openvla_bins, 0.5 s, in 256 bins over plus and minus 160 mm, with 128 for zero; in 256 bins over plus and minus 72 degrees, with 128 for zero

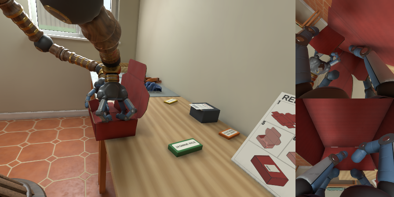R -137 113 685, 6 100 -5, 93 -7 -35, 15, tips 0 0 179, 34 0 132, 0 35 132, -33 0 133. L -216 30 902, 27 75 -60, -26 65 71, 45, tips 0 30 186, 103 0 179, 0 -34 132, -83 0 179. Base. Camera 380, 10 -94 -31

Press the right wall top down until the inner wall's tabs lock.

129 124 129 127 128 127 11 128 130 127 128 128 128 127 127 128 128 128 128 129 127 127 128 128 128 69 128 128 128 124 124 129 128 128 128 128 128 128 128 128 128
